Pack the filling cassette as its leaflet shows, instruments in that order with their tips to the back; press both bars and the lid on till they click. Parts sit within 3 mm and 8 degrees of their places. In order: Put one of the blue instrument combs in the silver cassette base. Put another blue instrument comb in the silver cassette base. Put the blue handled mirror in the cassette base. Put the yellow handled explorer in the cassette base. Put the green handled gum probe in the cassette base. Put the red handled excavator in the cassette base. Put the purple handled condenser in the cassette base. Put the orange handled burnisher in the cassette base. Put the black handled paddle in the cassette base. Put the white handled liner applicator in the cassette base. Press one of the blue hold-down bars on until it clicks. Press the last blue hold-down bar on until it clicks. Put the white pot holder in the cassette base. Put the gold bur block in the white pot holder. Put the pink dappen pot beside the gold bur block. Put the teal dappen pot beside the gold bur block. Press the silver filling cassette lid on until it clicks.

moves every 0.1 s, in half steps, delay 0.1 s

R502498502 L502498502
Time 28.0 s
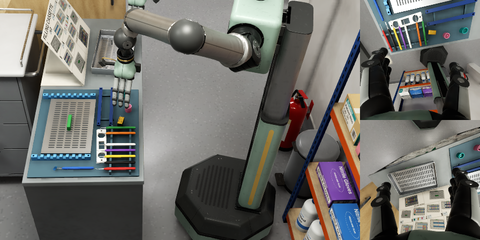C546 R476803684501600500479500402126t500425645i523574647m500574647r477574647e534708727 L471802571500600500521500598126t500576645i523426647m500426647r477426647e520700521

R504494502 L502492502
R504482502e496484498 L504480500e496482504
R504464500e496466498 L504464500e496464502
R504450500e498456496 L502450502e496454504
R504448502e500458496 L504448502e498456506
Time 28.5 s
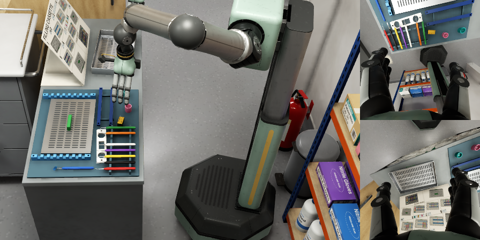C546 R476796684501600500479500402126t500425645i523574647m500574647r477574647e534702727 L471796571501600500521500598126t500576645i523426647m500426647r477426647e520694521

R502452502e498460496 L502450502e498458504
R502456500e496460496 L502456502e496460504
R502458500e496460496 L502458500e494460504
R502464502e496464498 L502464500e492462505
R502476502e494472498 L504476502e490470505
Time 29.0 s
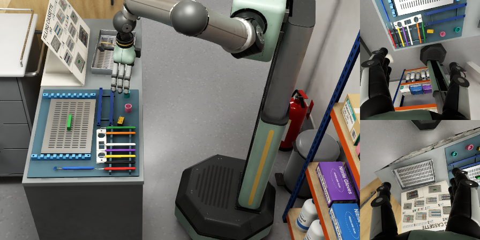C546 R476784684501600500479500402126t500425645i523574647m500574647r477574647e534690726 L471784571501600500521500598126t500576645i523426647m500426647r477426647e520683521

L504492502
hold
hold
hold
hold
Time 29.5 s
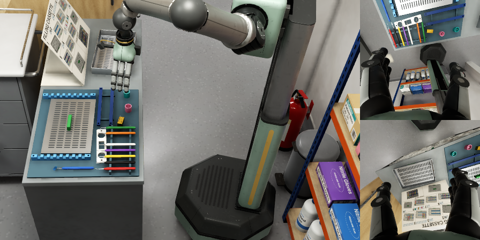C546 R476784684501600500479501402126t500425645i523574647m500574647r477574647e534689726 L471783571501600500521500598126t500576645i523426647m500426647r477426647e520681521

Rt500503500i500497500m500497500r500497500 L509496485
Rt500506500i500494500m500494500r500494500 L512496467
Rt500509500i500491500m500491500r500491500 L516498445
Rt500510500i500490500m500490500r500490500 L521498428
Rt500510500i500490500m500490500r500490500 L525498422
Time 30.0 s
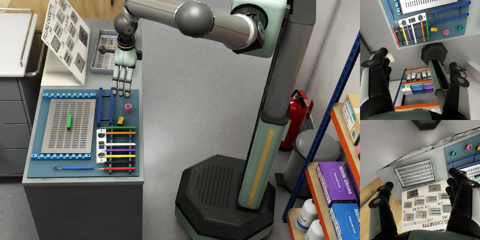C546 R476784684501600500479500402116t500432645i523566647m500566647r477566647e534689727 L473783563500600500521500598126t500576645i523426647m500426647r477426647e524682516

Rt500508499i500489499m500489499r500489499 L521498426
Rt500506499i500489499m500489499r500489499 L516498445
Rt500506500i500489500m500489500r500489500 L512498465
Rt500507500i500490500m500490500r500490500 L507498485
Rt500508499i500489500m500489500r500489500
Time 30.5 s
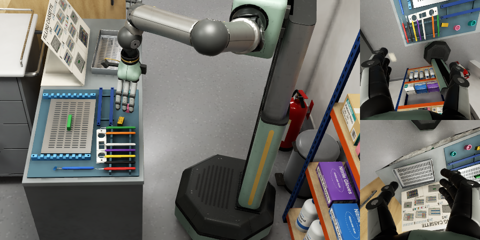C546 R476784684501600500479501402087t500443645i523548647m500548647r477548647e534689726 L477783547500600500521500598126t500576645i523426647m500426647r477426647e534687504

Rt500509500i500489500m500489500r500489500
Rt500509500i500488500m500488500r500488500 L504498502
Rt500510500i500488500m500488500r500488500
Rt500510500i500488500m500488500r500488500
R506498502t500510500i500488500m500488500r500488500 L504496502
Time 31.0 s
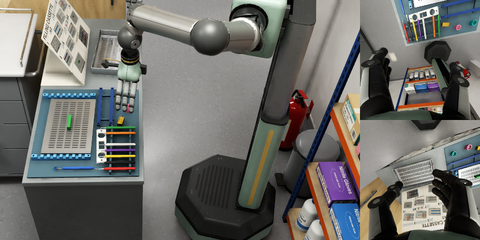C546 R476784684501600500479501402057t500456645i523531647m500531647r477531647e534689726 L477783547501600500521500598126t500576645i523426647m500426647r477426647e534687504

R506496502t500510500i500488500m500488500r500488500 L506496504
Rt500511500i500495500m500495500r500495500 L506496504
Rt500512500i500495500m500495500r500495500
R504500502t500512500i500497500m500497500r500497500
Rt500512500
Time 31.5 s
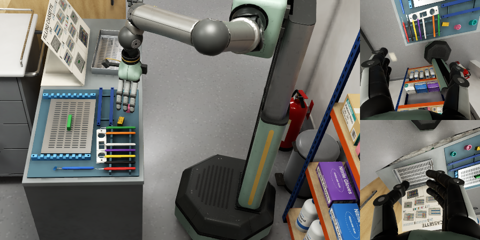C546 R476783684501600500479501402032t500471645i523520647m500520647r477520647e534689727 L477783547501600500521500598126t500576645i523426647m500426647r477426647e534687504

Rt500506498i500496499m500496499r500496499 B500500501
Rt500501500i500499500m500499500r500499500 B502501507
Rt500502500 B504503516
Rt500505499i500499500m500499500r500499500 B506506526
Rt500500501i500501500m500501500r500501500 B508508536
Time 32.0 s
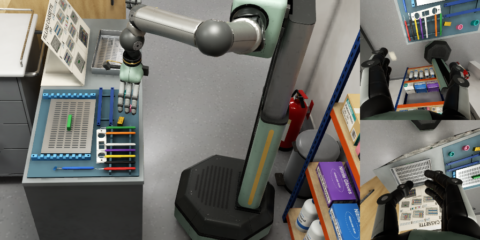C546 R472783678501600500484500401023t500478645i523518646m500518646r477518646e527689723 L480782542500600500517500599126t500576645i523426647m500426647r477426647e538687500

Rt500502500 B511509545
B513511554
B514513561
B515514567
B516515572
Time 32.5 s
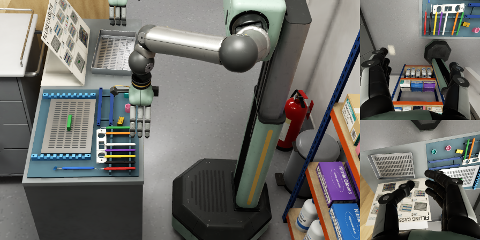C546 R455784644501600500505500400022t500479645i523519646m500519646r477519646e500689700 L491783512501600500496500600126t500576645i523426647m500426647r477426647e557687485

B517516576
B518517580
B518518581
B518518580
B518517581
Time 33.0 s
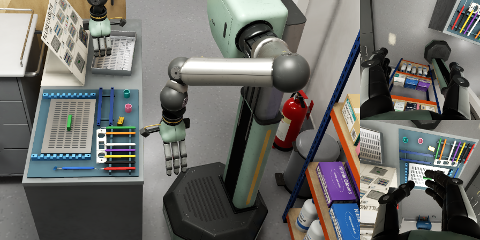C546 R445783593501600501534500406022t500479645i523519646m500519646r477519646e472689659 L518783477501600500467500594126t500576645i523426647m500426647r477426647e589687470

B517516577
B516515572
B515514567
B514513561
B512511553
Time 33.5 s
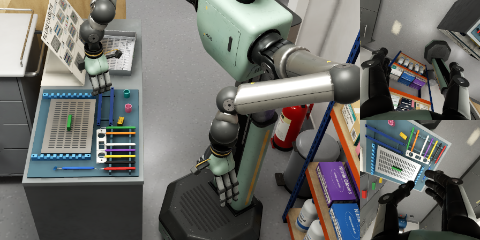C546 R449783546500600501557501418022t500479645i523519646m500519646r477519646e457689617 L550783453500600500443500582126t500576645i523426647m500426647r477426647e620687466

B511509545
B509507536
B506506528
B503503517
B502501507
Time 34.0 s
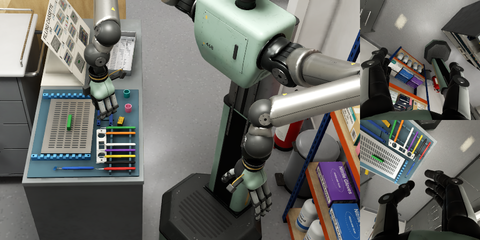C546 R455783524500600501567501426022t500479645i523519646m500519646r477519646e454689597 L566783445500600501433500574126t500576645i523426647m500426647r477426647e635687466

hold
hold
hold
hold
hold
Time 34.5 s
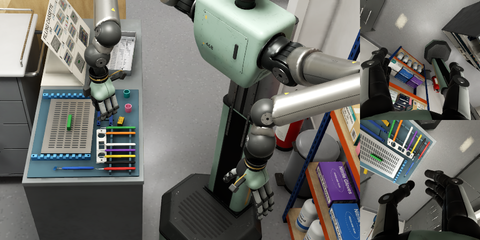C546 R455783525500600501567500426022t500479645i523519646m500519646r477519646e454689596 L566783445500600500433500574126t500576645i523426647m500426647r477426647e635687466

R503498503
hold
hold
hold
R494508515500502500500
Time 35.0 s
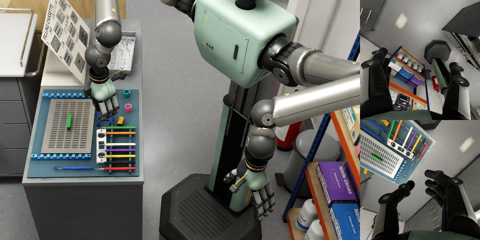C546 R455783525500600501567501426022t500479645i523519646m500519646r477519646e454689596 L567783445500600500433500574126t500576645i523426647m500426647r477426647e635687466

R489518530500506500500
R480530548499508498500
R473538564497512500500
R466548578497514500500
R462552586499516498500e472532570
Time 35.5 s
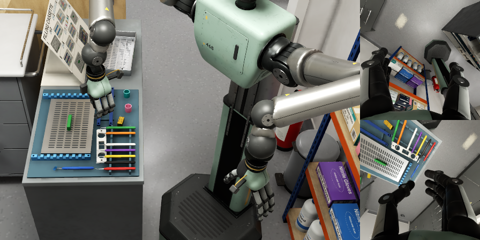C546 R449792538501600500561499420022t500479645i523519646m500519646r477519646e447694609 L567783445500600500433500574126t500576645i523426647m500426647r477426647e635687466

R462556589499516498500e476534572
R464556585497516500500
R464556585497516500500e478556580
R462554586499516498500e484558578
R462556589499516498500
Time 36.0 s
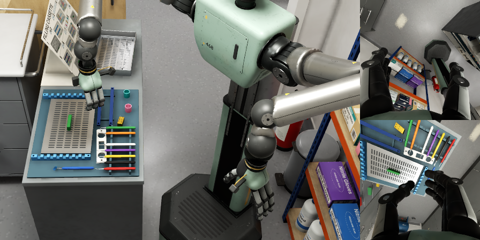C546 R439808561502600498548497412022t500479645i523519646m500519646r477519646e442707631 L566783445500600500433500574126t500576645i523426647m500426647r477426647e635687466

R464556588497516500500e499554577
R465556586498516501500e503558576
R464556588500516500500e508554569
R462556586497516500500e515552571
R464556585497516500500e518550566
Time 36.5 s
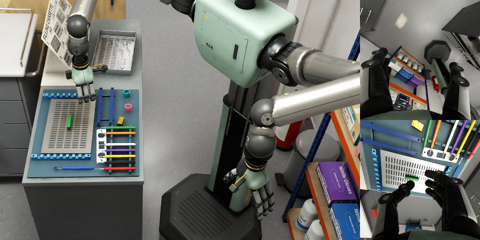C546 R429823583502600496534495406022t500479645i523519646m500519646r477519646e444721652 L566783446500600500433500574126t500576645i523426647m500426647r477426647e635687466

R465556586498516501500e521552560
R464554585498516501500e523544559
R465556586498516501500e524538550
R464554585497516500500
R465556586497516500500
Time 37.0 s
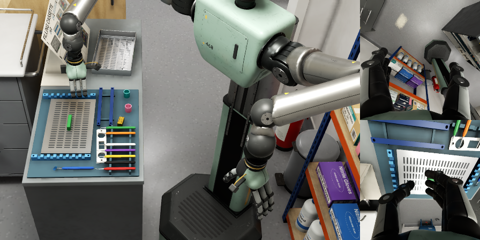C546 R419839606502600494519493402022t500479645i523519646m500519646r477519646e451732667 L566783446500600500433500574126t500576645i523426647m500426647r477426647e634687466

R465554583498516501500
R471550571498514501500
R476546559498512501500
R485536536
R494528518500504500500
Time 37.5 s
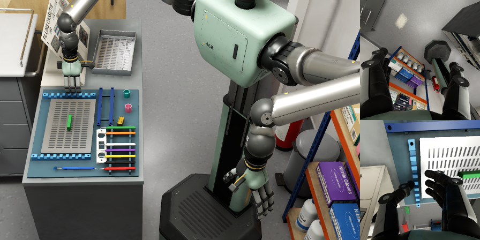C546 R411852624501600492508492401022t500479645i523519646m500519646r477519646e454736672 L566782446500600500433500574126t500576645i523426647m500426647r477426647e634687466

R501514504
hold
hold
hold
hold
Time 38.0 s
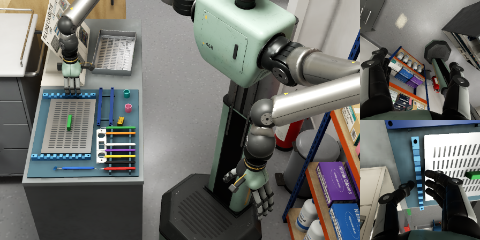C546 R411854624501600492507492401022t500479645i523519646m500519646r477519646e453736671 L566783446500600500433500574126t500576645i523426647m500426647r477426647e634687466

hold
R500498497
hold
hold
R503498500
hold
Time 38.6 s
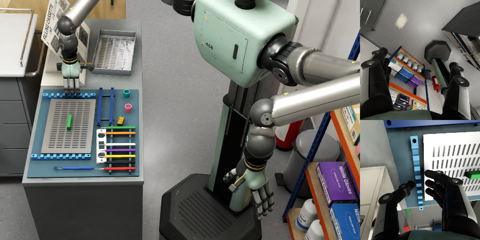C546 R411854624501600492507492401022t500479645i523519646m500519646r477519646e453736671 L566783446500600500433500574126t500576645i523426647m500426647r477426647e634687466

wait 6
R503506500
R504512502
R503518503501498502500
R503522503
R501520502
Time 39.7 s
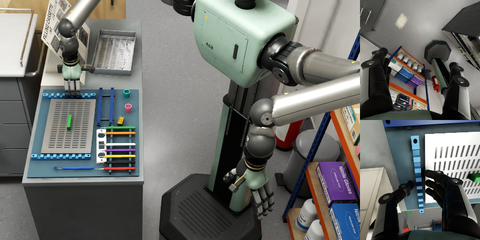C546 R411858624501600493508493401022t500479645i523519646m500519646r477519646e452737669 L566783446500600500433500574126t500576645i523426647m500426647r477426647e634687466

R503518500
R502514499
R503510500
hold
hold
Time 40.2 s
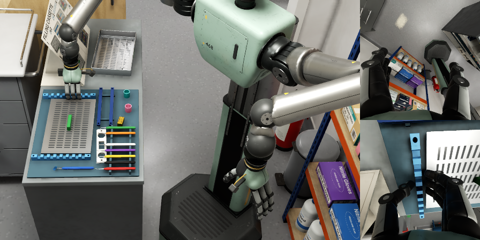C546 R411862624501600493508493401022t500479645i523518646m500518646r477518646e451738667 L566783446500600500433500574126t500576645i523426647m500426647r477426647e634687466

hold
Rt500502500i500500501m500499500r500499500
Rt500505500i500496500m500496500r500496500
hold
Rt500505500i500496500m500496500r500496500
R503502503t500499500i500495500m500496500r500496500
Rt500499500m500496500r500496500
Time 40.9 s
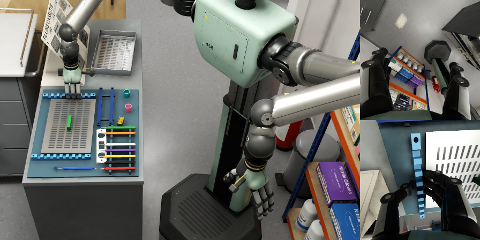C546 R411862624501600492508492401013t500484645i523517647m500515646r477514646e451738667 L566783446500600500433500574126t500576645i523426647m500426647r477426647e634687466

Ri500495500m500496500r500496500
Ri500494500m500496500r500496500
Rm500498500r500495500
Ri500494500m500501500r500501500
Ri500493500r500501500
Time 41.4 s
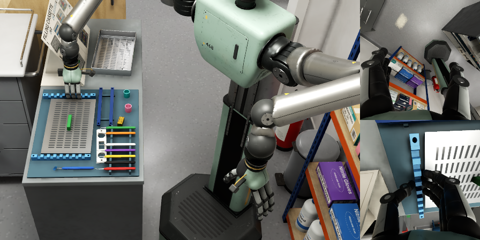C546 R411861623501600492508492401012t500481645i523515647m500511647r477510647e451738667 L566783445500600500433500574126t500576645i523426647m500426647r477426647e634687466

Ri500493499
Ri500492499
Ri500491499
hold
Ri500491498
